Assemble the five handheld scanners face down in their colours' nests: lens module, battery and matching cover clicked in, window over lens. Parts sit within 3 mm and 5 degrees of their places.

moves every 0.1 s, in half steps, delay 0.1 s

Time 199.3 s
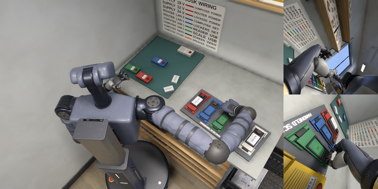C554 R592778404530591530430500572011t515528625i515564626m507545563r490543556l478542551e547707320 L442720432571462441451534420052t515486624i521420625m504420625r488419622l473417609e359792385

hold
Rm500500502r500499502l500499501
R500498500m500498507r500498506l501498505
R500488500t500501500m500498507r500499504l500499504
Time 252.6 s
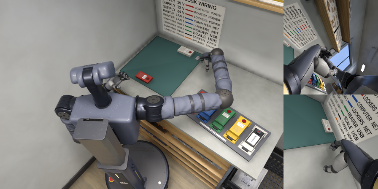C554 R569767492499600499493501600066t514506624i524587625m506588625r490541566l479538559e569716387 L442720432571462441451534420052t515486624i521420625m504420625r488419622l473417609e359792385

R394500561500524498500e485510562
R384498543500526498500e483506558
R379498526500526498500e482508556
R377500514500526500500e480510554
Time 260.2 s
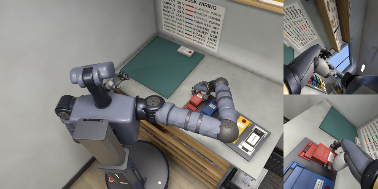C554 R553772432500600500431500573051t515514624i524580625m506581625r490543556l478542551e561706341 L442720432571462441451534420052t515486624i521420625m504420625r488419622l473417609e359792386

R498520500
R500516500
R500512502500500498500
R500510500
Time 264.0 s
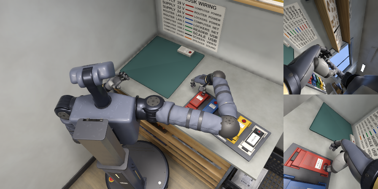C554 R553767446500600499446501584065t515507624i524587625m506587625r490541566l479540559e565706350 L442720432571462441451534420052t515486624i521420625m504420625r488419622l473417609e359792385

R493500614500540500500
R495500618500542500500
R495500618502544498500
R495500618502544498500
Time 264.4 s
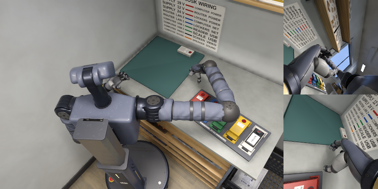C554 R552767471499600499474501597065t515507624i524587625m506587625r490541566l479540559e570710371 L442720432571462441451534420052t515486624i521420625m504420625r488419622l473417609e359792385

R495500618502542498500
R494500620500542498500
R494500620500542498500
R495498618502544498500e473510615
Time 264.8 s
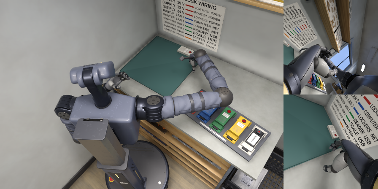C554 R550767494499600499502501600065t515507624i524587625m506587625r490541566l479540559e569715389 L442720432571462441451534420052t515486624i521420625m504420625r488419622l473417609e359792385

R495500618502544498500
R495498618501542496500
R495500618501542496500
R495504617500542498500
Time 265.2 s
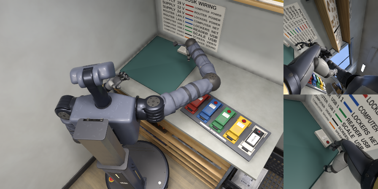C554 R549767520499600499533501594065t515507624i524587625m506587625r490541566l479540559e561717415 L442720432571462441451534420052t515486624i521420625m504420625r488419622l473417609e359792386

R495514613500542498500
R495530598501536496500
R496542578501528496500
R498542552502520498500
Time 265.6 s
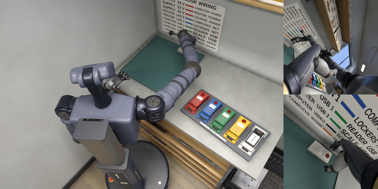C554 R548771542499600499558502581065t515507624i524587625m506587625r490541566l479540559e541719440 L442720432571462441451534420052t515486624i521420625m504420625r488419622l473417609e359792386

R502532531502512498500
R504518513
R501506504500502498500
hold
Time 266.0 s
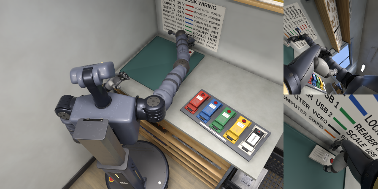C554 R548777548499600500564501577065t515507624i524587625m506587625r490541566l479540559e527722449 L442720432571462441451534420052t515486624i521420625m504420625r488419622l473417609e359792386

hold
hold
hold
R502500498
hold
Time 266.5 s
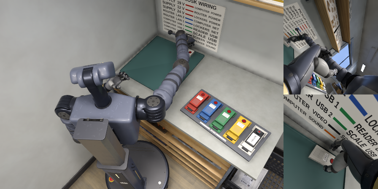C554 R548777548499600500564501576065t515507624i524587625m506587625r490541566l479540559e526722449 L442720432571462441451534420052t515486624i521420625m504420625r488419622l473417609e359792386

hold
hold
R509500493
R516500486
R519500483500498500500
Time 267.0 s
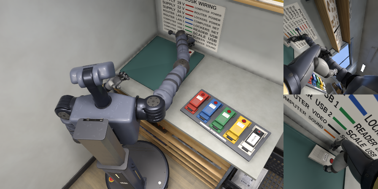C554 R549777548500600500564501576065t515507624i524587625m506587625r490541566l479540559e528722449 L442720432571462441451534420052t515486624i521420625m504420625r488419622l473417609e359792386

R518500485
hold
hold
hold
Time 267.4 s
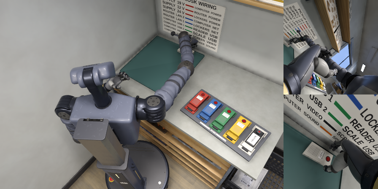C554 R552777545500600500564501577065t515507624i524587625m506587625r490541566l479540559e532722446 L442720432571462441451534420052t515486624i521420625m504420625r488419622l473417609e359792386

hold
R493498505
R484498512
R480500515500502498500
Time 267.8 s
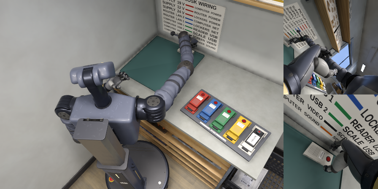C554 R552777545500600500564501577065t515507624i524587625m506587625r490541566l479540559e532722446 L442720432571462441451534420052t515486624i521420625m504420625r488419622l473417609e359792386

R482500515
R489500508
hold
hold
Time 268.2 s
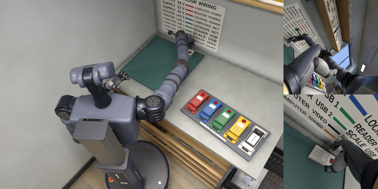C554 R548777548500600500565500576065t515507624i524587625m506587625r490541566l479540559e527722449 L442720432571462441451534420052t515486624i521420625m504420625r488419622l473417609e359792386

R500512498
R498524500
R498528500
R500524500502500500500
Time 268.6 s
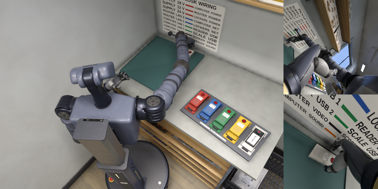C554 R548780548500600500565500576065t515507624i524587625m506587625r490541566l479540559e526723449 L442720432571462441451534420052t515486624i521420625m504420625r488419622l473417609e359792386

R502516498
R500506498
R497500495e510492498
R493498491
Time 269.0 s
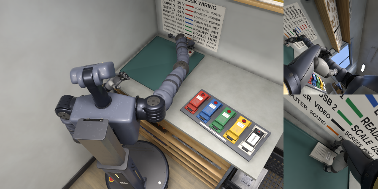C554 R548783548500600500564500576065t515507624i524587625m506587625r490541566l479540559e526725449 L442720432571462441451534420052t515486624i521420625m504420625r488419622l473417609e359792386

R492498489
R490500488
hold
hold
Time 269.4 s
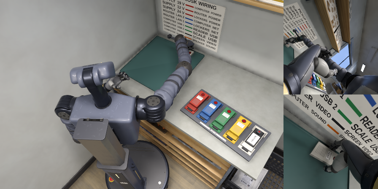C554 R546783546500600501565499576065t515507624i524587625m506587625r490541566l479540559e531724446 L442720432571462441451534420052t515486624i521420625m504420625r488419622l473417609e359792386

R502504500
R502506502
R502506502
R500504502
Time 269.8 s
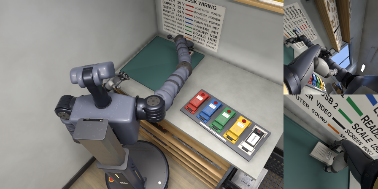C554 R546784546500600500565500576065t515507624i524587625m506587625r490541566l479540559e530724447 L442720432571462441451534420052t515486624i521420625m504420625r488419622l473417609e359792385

hold
R500502500
R500500500t500505500i500495500m500496500
Rt500513500i500487500m500488500
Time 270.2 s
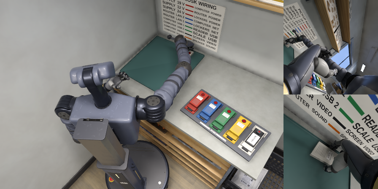C554 R547785546500600500565500576065t515507624i524587625m506587625r490541566l479540559e530725447 L442720432571462441451534420052t515486624i521420625m504420625r488419622l473417609e359792385

hold
Rt500501500i499500500m501500500
Rt501518498i499494499m500496499r500500498l500500499
Rt503536492i498486498m500488497r500500497l500500497
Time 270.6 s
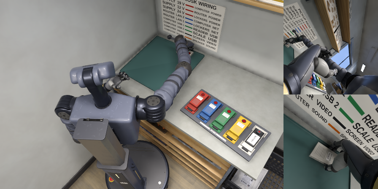C554 R546785546500600500565500576055t515511624i524581625m506581625r490541566l479540559e530725447 L442720432571462441451534420052t515486624i521420625m504420625r488419622l473417609e359792385

Rt504546485i498477496m499479494
Rr500500497l501501497
Rt505545484i498472494m499475493r500500497l501501498
Rl501501498
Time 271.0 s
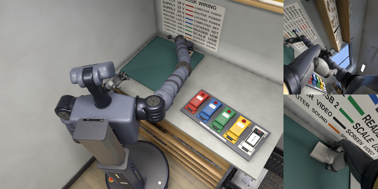C554 R546785546500600500565500576051t515515624i523582625m506582625r490541563l479540556e530725447 L442720432571462441451534420052t515486624i521420625m504420625r488419622l473417609e359792385

Rr500500497l500500498
R500496500
R500478500t504546483i498473494m500477493r500501497l500500498
R503456496
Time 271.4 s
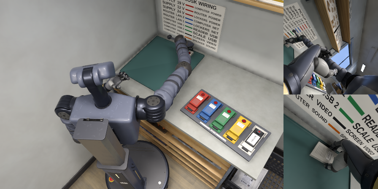C554 R546784546500600500565500576051t516514625i524581625m505581625r490541560l479540554e530725447 L442720432571462441451534420052t515486624i521420625m504420625r488419622l473417609e359792385

R512434488500496500500
R524424477500492500500r500501498l500501498
R543438458500488502500
R561462440500484502500
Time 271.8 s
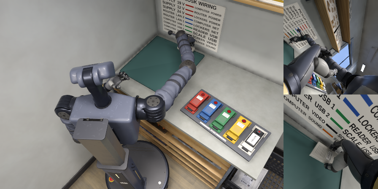C554 R550770543500600501561499579051t515515624i524581625m506581625r490542557l478541552e540718440 L442720432571462441451534420052t515486624i521420625m504420625r488419622l473417609e359792385

R578484425498478502500r499501499
R585498416498474500500e578494409
R588500410500474500500
R587498408500474502500
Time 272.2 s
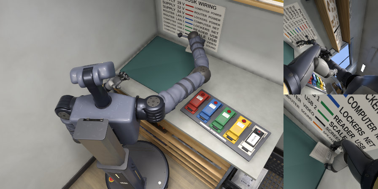C554 R565767528500600500549500587051t515515624i524581625m506581625r490543556l478542551e554718426 L442720432571462441451534420052t515486624i521420625m504420625r488419622l473417609e359792386

R585500407500474502500
R583500407500476502500
R579500403500476500500
R576500400500474500500
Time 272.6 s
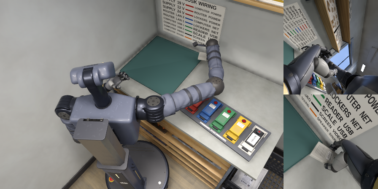C554 R583767508500600500532500595051t515515624i524581625m506581625r490543556l478542551e565717406 L442720432571462441451534420052t515486624i521420625m504420625r488419622l473417609e359792386

R572500397500474500500
R568498397500474502500
R563498392500474502500
R559500389500474500500
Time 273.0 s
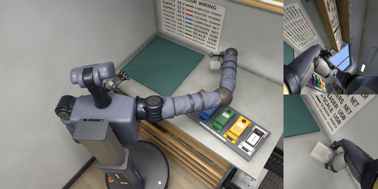C554 R599767486500600500513500599051t515515624i524581625m506581625r490543556l478542551e569716388 L442720432571462441451534420052t515486624i521420625m504420625r488419622l473417609e359792386

R553500387498474500500
R547500386498474500500
R541500385500474500500
R536500380500474500500
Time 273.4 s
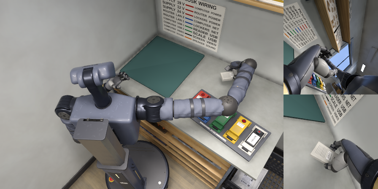C554 R611767461500600500494500600051t515515624i524581625m506581625r490543556l478542551e570711373 L442720432571462441451534420052t515486624i521420625m504420625r488419622l473417609e359792386

R530498377500472500500
R526498379500472502500e493490454
R520500378498474502500
R514502379498474500500
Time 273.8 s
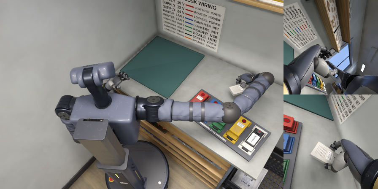C554 R618766434500600501474499596051t515515624i524581625m506581625r490543556l478542551e568707362 L442720432571462441451534420052t515486624i521420625m504420625r488419622l473417609e359792386

R510502376498474500500
R508498376500474500500
R506500376500474502500
R502502375498474502500
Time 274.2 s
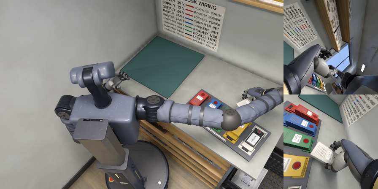C554 R620767407500600501456500590051t515515624i524581625m506581625r490543556l478542551e566705352 L442720432571462441451534420052t515486624i521420625m504420625r488419622l473417609e359792385

R500502377498474500500
R500504379498474500500
R497514394498478500500
R497524415498482502500
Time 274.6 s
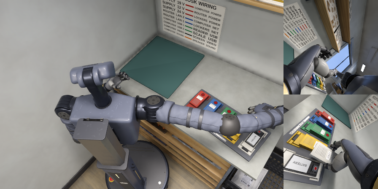C554 R620767377500600501438500578051t515515624i524581625m506581625r490543556l478542551e564706346 L442720432571462441451534420052t515486624i521420625m504420625r488419622l473417609e359792385

R498524443498488502500
R501518468498492500500
R500510486
hold
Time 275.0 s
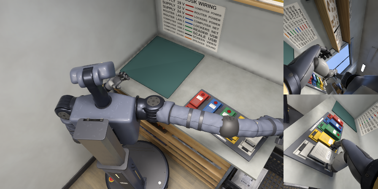C554 R620772366500600501431500573051t515515624i524581625m506581625r490543556l478542551e564709348 L442720432571462441451534420052t515486624i521420625m504420625r488419622l473417609e359792385

hold
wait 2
R498500500
hold
R498500500
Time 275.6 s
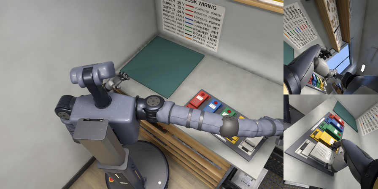C554 R620772366500600500431500573051t515515624i524581625m506581625r490543556l478542551e564709348 L442720432571462441451534420052t515486624i521420625m504420625r488419622l473417609e359792385

hold
hold
R496508497
R492518497
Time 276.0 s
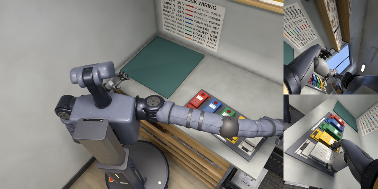C554 R620772366500600500431500573051t515515624i524581625m506581625r490543556l478542551e564709347 L442720432571462441451534420052t515486624i521420625m504420625r488419622l473417609e359792385

R494520497
R498516500
R500512502
R500508500
